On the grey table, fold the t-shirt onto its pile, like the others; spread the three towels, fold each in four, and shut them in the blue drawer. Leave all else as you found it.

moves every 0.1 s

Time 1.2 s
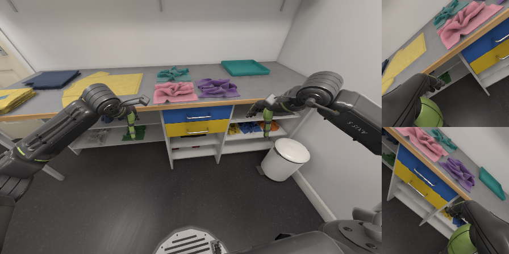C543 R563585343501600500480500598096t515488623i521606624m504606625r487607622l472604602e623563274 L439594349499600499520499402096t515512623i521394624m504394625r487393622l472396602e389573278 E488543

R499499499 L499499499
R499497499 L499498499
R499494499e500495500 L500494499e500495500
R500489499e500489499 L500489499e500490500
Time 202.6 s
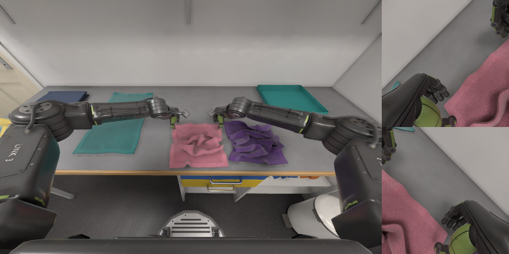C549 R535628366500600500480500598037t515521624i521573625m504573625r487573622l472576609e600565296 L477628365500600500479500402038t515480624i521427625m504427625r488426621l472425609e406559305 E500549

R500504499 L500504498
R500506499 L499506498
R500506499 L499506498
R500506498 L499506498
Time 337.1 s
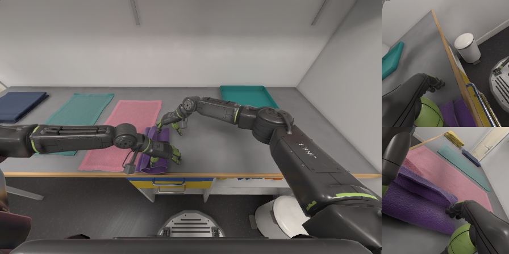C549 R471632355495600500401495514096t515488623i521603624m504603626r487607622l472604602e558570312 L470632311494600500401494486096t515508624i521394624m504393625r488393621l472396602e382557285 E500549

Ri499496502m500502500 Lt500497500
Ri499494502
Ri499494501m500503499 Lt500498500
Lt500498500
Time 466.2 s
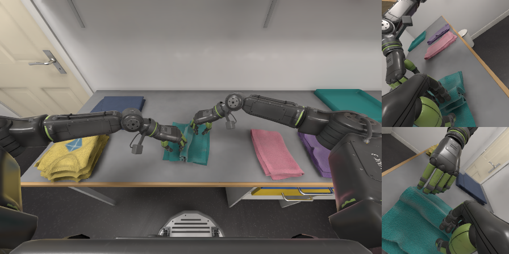C549 R510620344490599501401490512016t515529624i521558626m504560625r487561622l472562609e597563300 L481621322510599501401510488025t515475624i521437626m504433625r488438622l472436609e386558290 E500549

R511503475500499502500t500504500i500494500m500495500r500495500l500495500 L493504499t500496500i500506500m500504500r500506500l500504500
R509504477500499502500t500504500i500494500m500495500r500495500l500495500 L493505499500500498500t500496500i500506499m500504500r500506499l500504500
R507505478500499502500t500505500i500495499m500495500r500495500l500495500 L495505500500501498500t500496500i500506499m500504500r500506499l500504500
R505505481t500505500m500495500r500495500l500495500 L496505500t500496500i500505500m500504500r500506500l500504500
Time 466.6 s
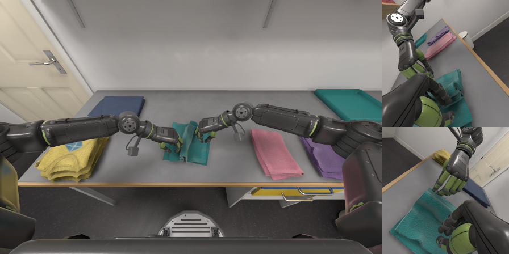C549 R513623334487599502401487511004t516534624i521551625m504554626r487555622l472556609e604565294 L479624322513599501401513490014t516470624i521444625m504438625r488445621l472441609e384560288 E500549

R503505483500500501500t499505500m500495500r500495500l500496500e508500493 L497505500500500499500t499496500i500504500m500504500l500504500
R502506485t499505500e505501495 L499506499500500499500t499496500i500504500m500504500r500503500l500504500
R501506486t500505500e504500496 L499506499t500495500i500504500m500504500l500504500
R499507487t500505500 L499506499t500495500m500505500
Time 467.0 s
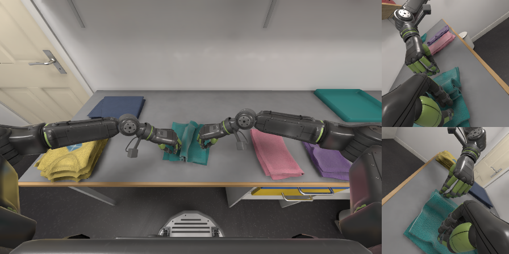C549 R514625328486599502402486511000t515539625i521551625m504550625r487551622l472553609e607565291 L478627323514599501402514490004t515465624i521449626m504443625r488449622l472446609e384562287 E500549

R499507489t501505498i500498499m500499499 L499506499t500495500m500505500
R498507490t502518492i499490496m501495497 L500506499t500495500m500505500
R498507491t503524489i499486494m501494496 L500506499t500495500m500504500
R497507493t502514495i499491497m500497499 L500505499m500501500
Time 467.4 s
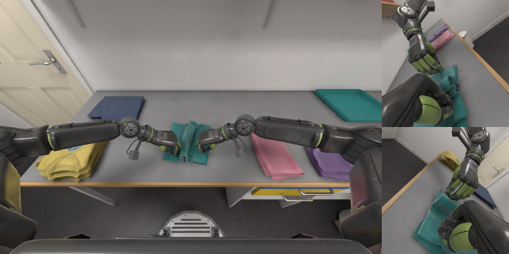C549 R513629324486599502402486511000t515544623i522551625m505549624r487551622l472553609e608566290 L478630322514599501401514490000t515460625i521449626m504449625r488449622l472447609e384564287 E500549

R496506494t501503499i500496499m499500500 L499505499t501488496i499506498m500503499e501500501
R495505495t500499500i499498500m500501501 L500505499t503474488i498515494m500507497
R495505497 L500504499t502481492i499512495m500505498
R497503498 Lt502492497i500507497m500502499
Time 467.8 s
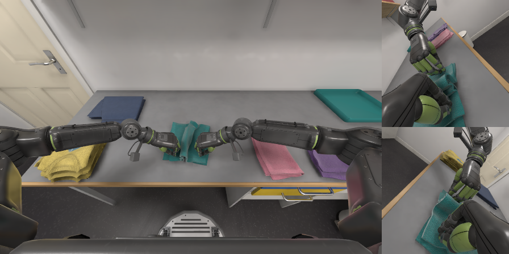C549 R511632323486599501402486511000t515541624i521551626m504550625r487551622l472553609e607568291 L478632322514599501401514490000t513457623i520450625m504450625r488449622l472447609e384564287 E500549

Lt502500499i502502499m500499500
Ri500498499
hold
Lm501500500
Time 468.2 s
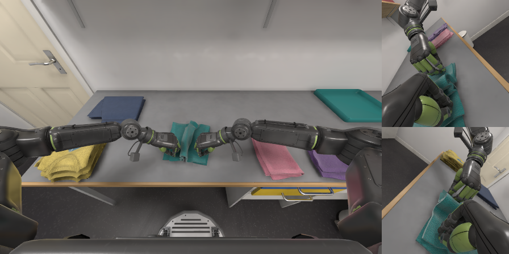C549 R511632323486599502402486511000t515541624i521551626m504550625r487551622l472553609e607568291 L478632322514599501401514490000t514460624i521452625m504450625r488449622l472447609e384564287 E500549

R500502500 L500501500t501496499i501499500m500501500
R500504500 L500504500
R500505499t501503499 L500505499
R501505498 L500505499
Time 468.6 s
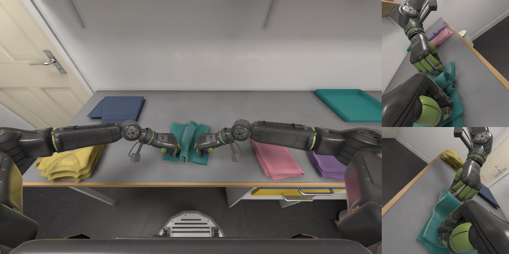C549 R511634323486599502402486511000t515541624i521551626m504550625r487551622l472553609e606569291 L477634322514599501402514490000t514460624i522452625m504450625r488449622l472447609e385565287 E500549

R501505498t502510497i499493498m500496499r500496500l501496500 L501504499t502489496i499506498m501502499r500504500l500505500
R500505499t504526488i498485493m500491496 L501504499t504473487i498514493m501506496
R500504499t506538477i497477488m501487493 Lt507460476i497522488m501510494
Rt508538475i498475486 L500501499t508461476i497523487m501510494
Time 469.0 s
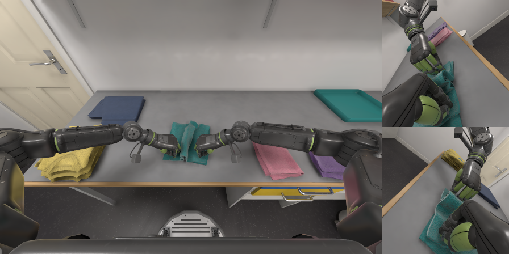C548 R511635323486599502402486510000t513547622i520551626m503547625r487547622l473549609e606570291 L478635323514599501402514490000t512453621i520452625m504450625r488452622l472451609e385566288 E500549

Rt508536476 Lt509464477
Rt508534478 Lt509466478i497523487
Ri497476487
R502502499
R507502499t508534478i497475487m502488494 Lt509467478
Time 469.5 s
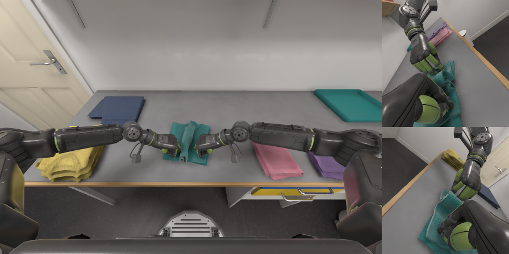C548 R511635323486599502402486510000t513549621i521550625m503547624r487547622l473549609e606570291 L478635323514599501402514490000t512451621i521454624m503449625r488453622l472452609e385566288 E500549

R512502500i497475487
R516502500500499500500 L499501499
R518503500t507534477i497473486
R519503500 L498500499
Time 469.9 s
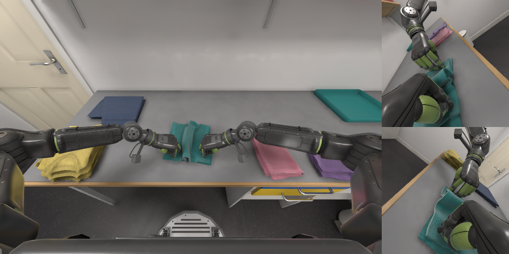C548 R517635324485599502402485509000t514549622i522551626m505548625r487547622l473549609e609570287 L478635323514599501402514490000t512450621i521454624m503449625r488453622l472452609e385566288 E500549

R518503499499499499500m501486492 L497501499
R518503499 L496501499
R518503500 L496501499
R517503500 L495501499
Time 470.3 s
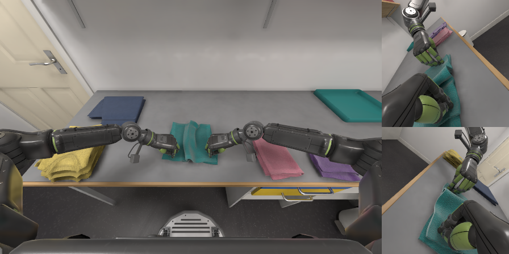C548 R523635324485599501401485509000t514549621i522551626m504548625r487547622l473549609e613570283 L476635323514599501402514490000t512450621i521454624m503449625r488453622l472452609e384566287 E500549

R515503499500499499500 L494501499
R512503499 L494501499
R509503499 L494501499
R506503499 L493501499
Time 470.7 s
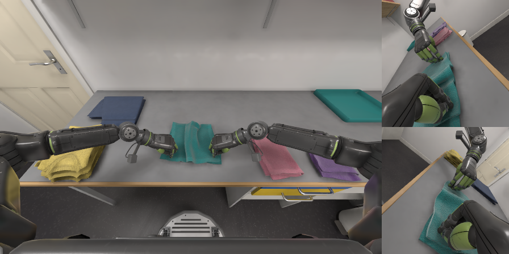C548 R527635324486599502401485508000t514549621i522551626m504548625r487547622l473549609e615570281 L474635323514599501402514490000t512450621i521454624m503449625r488453622l472452609e383566285 E500549

R504503499499499499500 L493501499
L492501500500501500500
L490501500
L489500500500501501500
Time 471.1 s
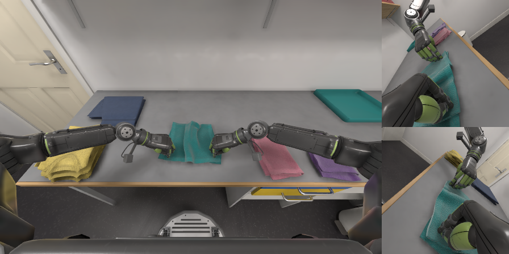C548 R527635324486599501401486507000t514549621i522551626m504548625r487547622l473549609e615570281 L471635323515599501401515491000t512450621i521454624m503449625r488453622l472452609e381567283 E500549

L490501500500501501500
L490501500
L490501499500501500500
L490501499
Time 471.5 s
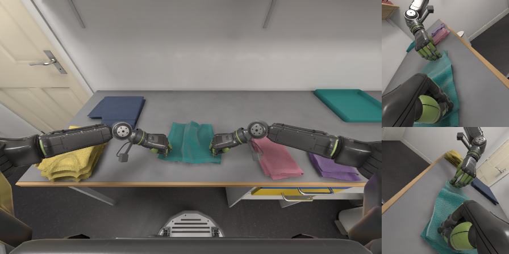C548 R527635324486599501401486507000t514549621i522551626m504548625r487547622l473549609e615570281 L467635323515599502401515493000t512450621i521454624m503449625r488453622l472452609e380567281 E500549

L491501500
L494501499
L497500499
hold
hold
